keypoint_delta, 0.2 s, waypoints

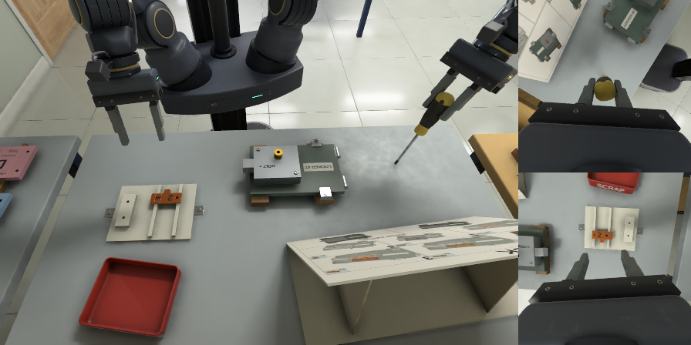R -237 420 390, 6 93 -37, -99 0 -17, 60. L 364 416 454, -42 88 -24, -48 0 88, 34. Base. Camera 582, -1 82 58, 100 2 0

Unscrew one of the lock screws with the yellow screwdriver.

R500500500 L483496492537517514531517525 B500500500
